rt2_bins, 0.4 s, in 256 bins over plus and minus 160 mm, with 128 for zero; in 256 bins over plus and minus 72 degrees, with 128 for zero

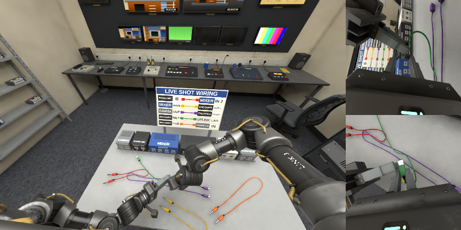R 352 29 132, 18 36 -92, 61 -77 -18, 14. L 355 63 131, 72 -67 -18, -12 13 -98, 32. Base. Camera 134 7 799, 74 7 -67, 9 -100 0

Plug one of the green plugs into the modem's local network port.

0 128 112 132 127 128 125 255 103 182 134 130 136 133 174 128 128 128
